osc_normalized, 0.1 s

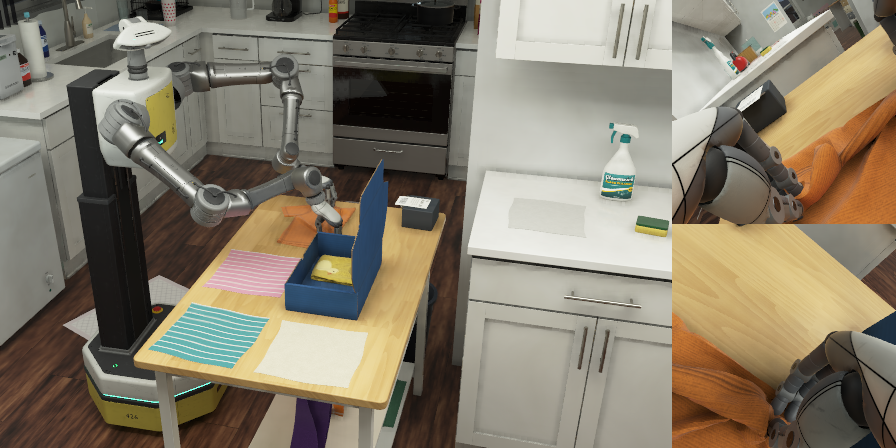R 707 -80 21, -25 1 -97, 97 -4 -25, 5, tips 18 43 130, 24 62 133, 6 65 133, -11 67 132. L 668 137 33, 31 -2 -95, -95 4 -31, 0, tips 17 -40 135, 26 -54 136, 8 -54 137, -11 -51 131. Base. Camera 1223 -2333 1245, -19 87 -45, 98 21 0

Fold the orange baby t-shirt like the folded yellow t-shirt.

[0.007, -0.004, 0.028, 0.002, -0.030, 0.000, 0.81, -0.002, -0.011, 0.004, 0.000, 0.000, 0.000, 0.000, 0.000, 0.000, 0.000, -0.006, 0.000, 0.002, 0.002, 0.005, 0.000, 0.000, 0.000, 1.00, 0.000, 0.000, 0.000, 0.000, 0.000, 0.000, 0.000, 0.000, 0.000, 0.000, 0.000, 0.000, 0.000, 0.000, 0.000]
